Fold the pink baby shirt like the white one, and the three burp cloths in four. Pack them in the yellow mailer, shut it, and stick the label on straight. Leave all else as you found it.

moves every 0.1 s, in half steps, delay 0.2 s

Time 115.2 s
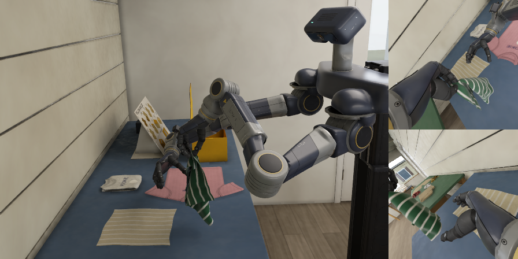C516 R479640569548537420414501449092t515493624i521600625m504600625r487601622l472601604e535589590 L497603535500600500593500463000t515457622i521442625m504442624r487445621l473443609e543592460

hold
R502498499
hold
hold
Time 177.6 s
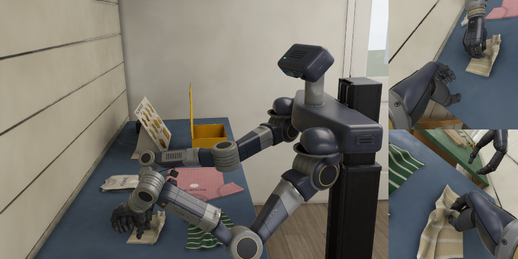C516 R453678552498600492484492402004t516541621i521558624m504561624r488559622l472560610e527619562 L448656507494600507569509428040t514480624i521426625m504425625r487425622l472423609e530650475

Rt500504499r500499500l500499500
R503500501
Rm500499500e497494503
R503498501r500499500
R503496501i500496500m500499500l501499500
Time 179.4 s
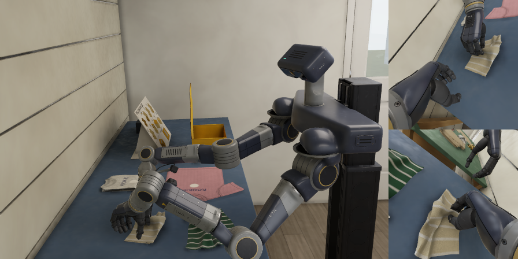C516 R453673552498600492484492402001t516542622i521558625m504558624r488555622l473556610e527616562 L448656507494600507569509428040t514480624i521426625m504425625r487425622l472423609e530650475

R500454494492494501500
R499454490494494500500
R495456487494494500500e490474514
R493458481492494501500
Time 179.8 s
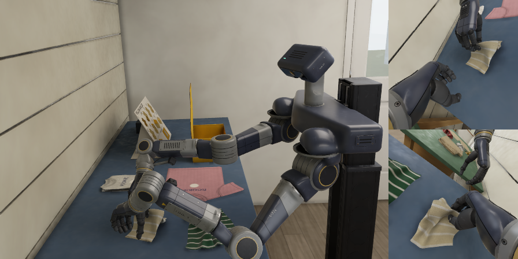C516 R452663550499599487488487402001t516542622i521558625m504558624r488555622l473556610e525610564 L448656507494600507569509428040t514480624i521426625m504425625r487425622l472423609e530650475

R493460475492496501500
R492466471492496503500
R491476474494494502500
R494504500
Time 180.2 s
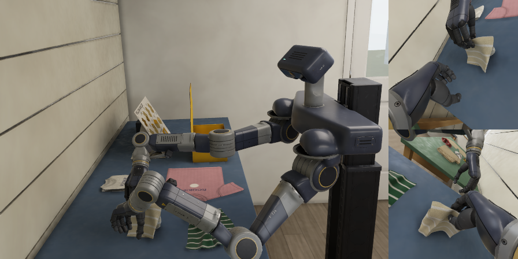C516 R450654545499598481492481402001t516542622i521558625m504558624r488555622l473556610e523606566 L448656507494600507569509428040t514480624i521426625m504425625r487425622l472423609e529651474

R498530532498500501500
R502542548
R502540548498500501500
R504536541496500499500
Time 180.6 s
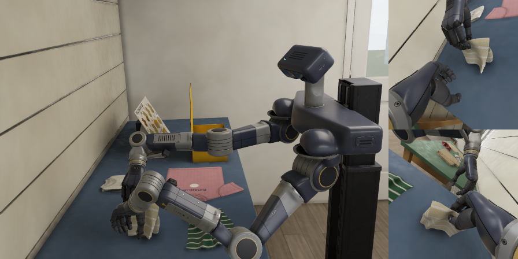C516 R449657547499598480494480402001t516542622i521558625m504558624r488555622l473556610e521609570 L448656507494600507569509428040t514480624i521426625m504425625r487425622l472423609e529651475

R504530535492500501500
R503528533490500501500
R503526533492500501500
R504526535492500501500e488512532
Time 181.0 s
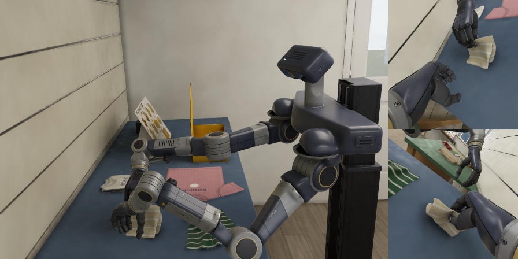C516 R449664555499597475494475403001t516542622i521558625m504558624r488555622l473556610e519613574 L448656507494600507569509428040t514480624i521426625m504425625r487425622l472423609e529651474

R504524535492500501500
R502522537492500501500
R502520537490500501500
R502516537490500501500
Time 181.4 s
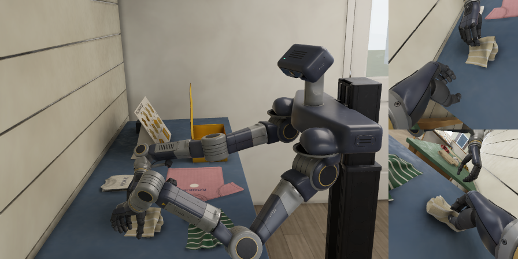C516 R449670562498595469494469405001t516542622i521558625m504558624r488555622l473556610e517616580 L448656507494600507569509428040t514480624i521426625m504425625r487425622l472423609e530650475

R503516539492500501500
R502512542491500499500
R503510539491500499500
R502504525494500500500
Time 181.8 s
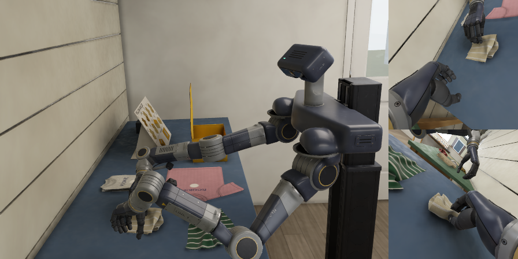C516 R449674570498593463495463407001t516542622i521558625m504558624r488555622l473556610e515619588 L448656507494600507569509428040t514480624i521426625m504425625r487425622l472423609e530650475

R503500508
hold
hold
hold
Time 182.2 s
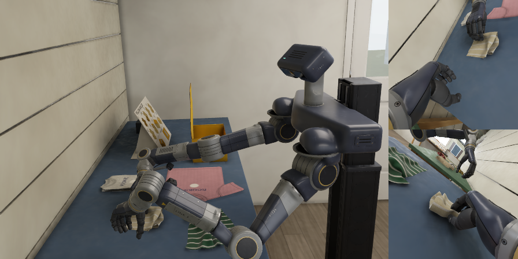C516 R448675574498591459495459409001t516542622i521558625m504558624r488555622l473556610e515620592 L448656507494600507569509428040t514480624i521426625m504425625r487425622l472423609e530650475

hold
R503498503503500501500
R504498505507500502500
R503498503508500499500t500503499i500495499m500499500r500501500l500501500
R503498503508500499500t499495501i501500500m500502501r500504500l500506500
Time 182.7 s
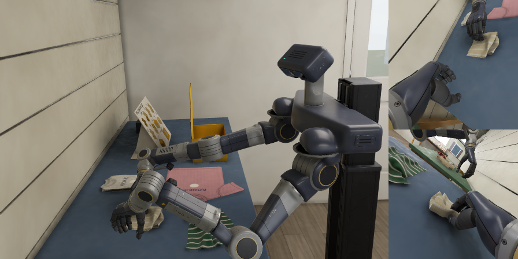C516 R448675575498592461495460408001t516542622i521558625m504558624r488555622l473556610e515620591 L448656507494600507569509428040t514480624i521426625m504425625r487425622l472423609e530650475

R504498505508500499500t499490502i500503500m500503501r500507500l500508500
R504498505508500499500t499489502i500505501m500504501r500507500l500508500
R503498503508500499500t500491501i500506500m500505500r500506500l500506500
R503498503509500501500
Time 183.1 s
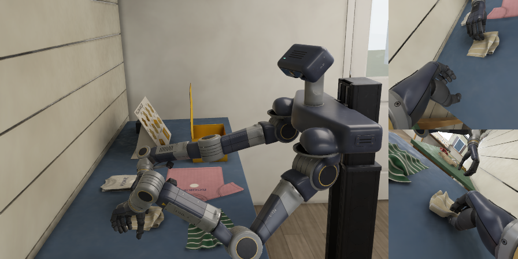C516 R449675575498594466494466406006t515538623i521559625m504560625r488559622l473561610e515620590 L448656507494600507569509428040t514480624i521426625m504425625r487425622l472423609e530650475

R504498505509500501500t500496500i500504500m500504500r500504500l500504500
R504498505508500499500t500497500m500503500l500503500
R503498503508500499500t500495500i500505500m500504500r500505500l500505500
R501498504506500500500i500503500m500503500
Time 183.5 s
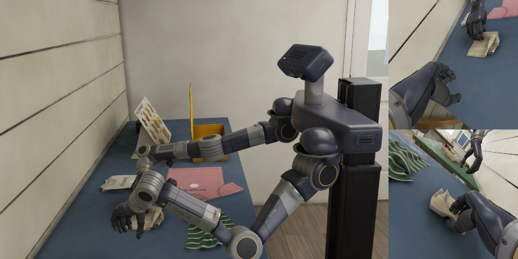C516 R449675577498596473494473404022t515528624i521565625m504566625r487566622l472568610e515619587 L448656507494600507569509428040t514480624i521426625m504425625r487425622l472423609e530650475

R502498506506500500500t500495500i500505500m500505500r500505500l500505500
R504500505508500499500
R504500505508500499500t500495500i500505500m500505500r500504500l500505500
R504498505508500499500r500503500
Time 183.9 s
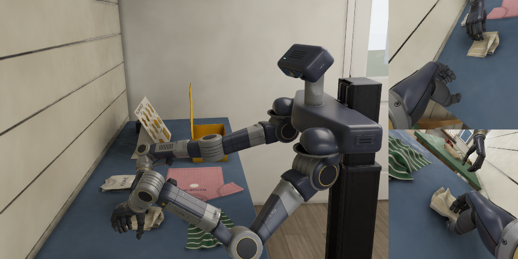C516 R448675578499598478494478403032t515523624i521570625m504570625r487571622l472573610e516619586 L448656507494600507569509428040t514480624i521426625m504425625r487425622l472423609e530650475

R504498511
R504498518e496494514
R503498522
R503498520
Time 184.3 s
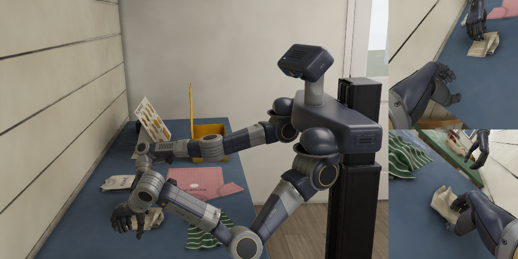C516 R449675579499598483494483402039t515520624i521574625m504574625r487575622l472577610e516618586 L448656507494600507569509428040t514480624i521426625m504425625r487425622l472423609e530650475

R503498522
R503498522
R503498522
R503496520
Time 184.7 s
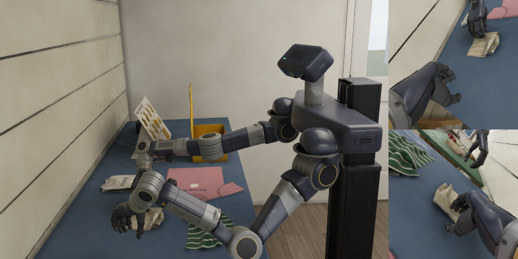C516 R449675584499598482494482402040t515519624i521574625m504574625r487575622l472577610e515618589 L448656507494600507569509428040t514480624i521426625m504425625r487425622l472423609e530650475

R503478516
R504456511
R503448509
R506450506500502500500t500501500r500497500l500497500
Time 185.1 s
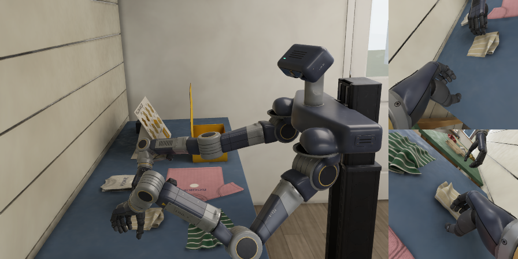C516 R449672588499598482494482402040t515519624i521574625m504574625r487575622l472577610e514616591 L448656507494600507569509428040t514480624i521426625m504425625r487425622l472423609e530650475

R516464499504514499500t501506500i500497500m500499500
R530478490506526498500t500504500m500496500r500497500l500499500e521484425
R537486483508532497500i500498500m500499500r500497500l500497500e525488419
R537488483507532496500t500506499i500496499m500497499r500495500l500495500e532492426
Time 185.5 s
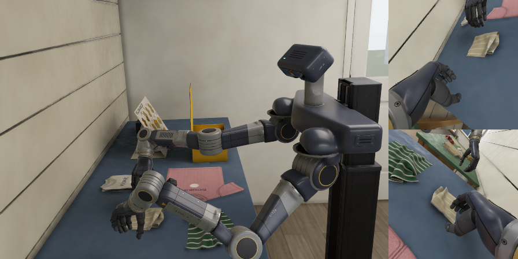C516 R451663589498599484487484402036t515522624i521573625m504574625r487572622l472575610e516611581 L448656508494600507569509428040t514480624i521426625m504425625r487425622l472423609e530650475

R535488486507532496500t500501500i500498500m500498500r500496500e532494434
R535486486507532496500t500503500i500498500r500497500l500496500e535494437
R535486486507532496500t500500501i500499501m500498501r500497500l500497500e540494438
R535488486508532497500t500503500i500496500m500495500r500495500l500495500e540496444
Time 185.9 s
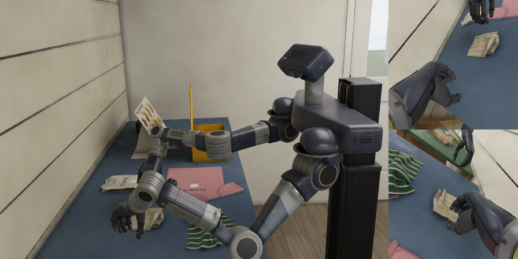C516 R458661586497599489466489407029t515526624i521569625m504571625r487568622l472570610e522610569 L448656507494600507569509428040t514480624i521426625m504425625r487425622l472423609e530650475

R537488485507532496500t500504500i500495500m500495500e544496445
R535484486507532496500t500505500i500494500m500494500r500495500l500495500e546494448
R535488486507532496500t500504500i500495500m500495500e548496450
R531488487508530497500t500504500i500495500m500495500
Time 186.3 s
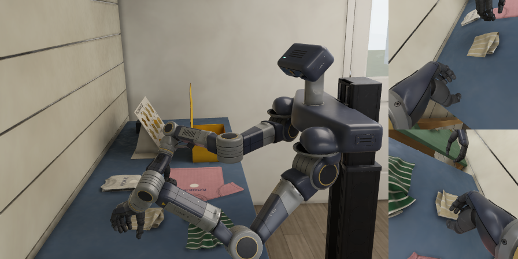C516 R466658582498600495441495420021t515529624i521565625m504566625r487563622l472565610e534608553 L448656507494600507569509428040t514480624i521426625m504425625r487425622l472423609e530650475

R521492493506518498500t500502499i500498499m500499499
Rt500507498i500496499m500498499
R503500501t500501500i500499500m500499500
Rt500504499i500497500m500498500
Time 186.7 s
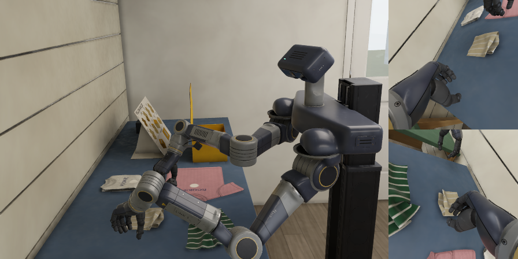C516 R471656580500600500427500431012t515533624i521560625m504561625r487560622l472562610e541608546 L448656507494600507569509428040t514480624i521426625m504425625r487425622l472423609e529650475

Rt501507498i500496499m500497499 L505498502t501498500i500503500m500503500r500502500l500502500
Rt500497501i500501500m500501500 L523498507497494499500t501495500i500502500m500501500
Rt500500501i499500500m500499500 L541498509497490499500t500496500i500502500m500503500r500503500l500503500
Rt500503499i500498499m500499500 L549498513497490499500t500498500m500501500r500504500l500504500
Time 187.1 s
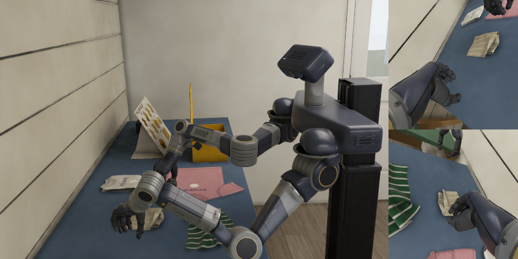C516 R471656580500600500428500431003t516540622i521556624m504558624r487560622l472562610e541608546 L449656508494600507569509428038t515480624i521427625m504427625r487426622l472424609e530652475

Rt499498501i500501501m500500501 L549498513497490497500t500494499i500503500m500503500r500505500l500505500
L549498513496488495500t500497500i500504500m500505500r500504500
Ri500503501 L549500513498488494500t500497500i500504500r500505500l501505500
L549500513499488496500t500498500i500504500m500505500
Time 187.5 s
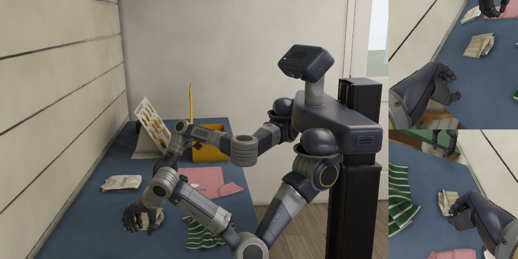C516 R471656580500600500428500431005t515538623i521557625m504559625r487560622l472562610e540608546 L459656510496600504575506434030t515474624i521429625m504429625r487431622l472429609e535657475

Rt500499500 L549498513497490497500t500497500i500504500m500505500r500505500l500505500
L551498512497490497500t500497500i500504500m500505500
L548498511497488497500t500497500i500504500m500505500r500505500l500505500e519512500
L548498511497488497500t500497500i500504500m500504500r500503500
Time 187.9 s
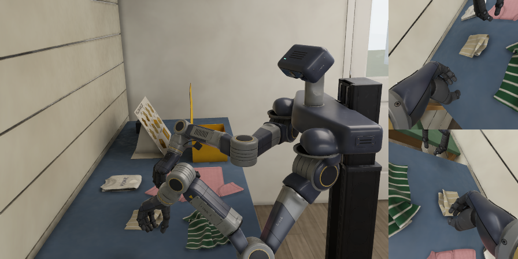C516 R471656580500600500428500431010t515534625i521559625m504559626r487560622l472562610e540608546 L469656512498600502581503441021t515471624i521434625m504436625r487436622l472434609e540662476

L546498510497490497500t500497500i500504500
L529500509t500497500i500503500
L510498505499498498500t500497499m500502499
Lt500498500m501500500
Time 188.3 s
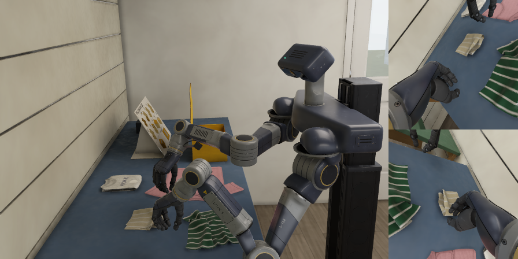C516 R471656580500600500428500431010t515534624i521559625m504559626r487560622l472562610e540608546 L479656514499600500585501448013t515468624i521439625m504440625r487440622l473438609e543664477

Lt500497500i500502500m500501500
R504502499500502500500 L503502503t500494499i500504499m500502500
R521516487502512495500 L513518508498496494500t500499500i500501500m500501500
R539532472505524490500 L526534514494492489500t499502500i500499500m500499500
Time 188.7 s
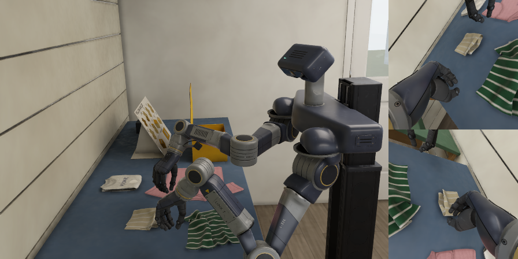C516 R471656580500600500428500431010t515534624i521559625m504559626r487560622l472562610e541608546 L480656514500600500585500448008t516465624i521441625m504441625r487440622l473438609e543664477

R547538465507528489500 L531542517494490487500t499504501
R547540465509528489500 L531542517494488489500
R545540465509528489500 L534546518494488487500
R491486510497492503500 L502498499500500500500
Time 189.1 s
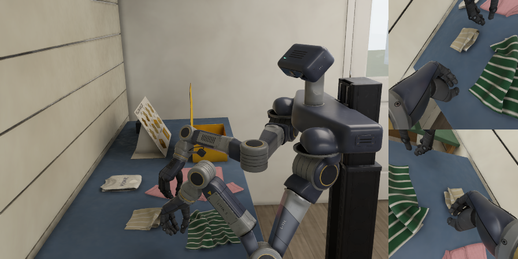C516 R479663573507600503417508444010t515534624i521559625m504559626r487560622l472562610e554613538 L484662516506600497588493453009t515465624i521441625m504441625r487440622l473438609e546667479

hold
hold
hold
hold
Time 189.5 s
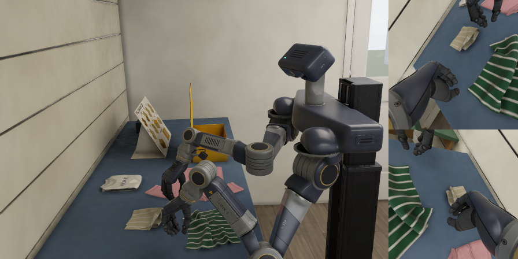C516 R479663574507600503417508444010t515534624i521559625m504559626r487560622l472562610e552613539 L484662516506600497588493454010t515466624i521441625m504441625r487440622l473438609e546667479

L500494500
L500488500
L502482499
L503484501
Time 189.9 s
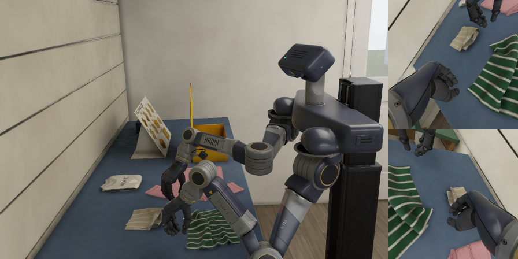C516 R479663573507600503418508444010t515534624i521559625m504559626r487560622l472562610e552613539 L484661516506600497588493453010t515466624i521441625m504441625r487440622l473438609e545666479

L503490503
hold
hold
hold
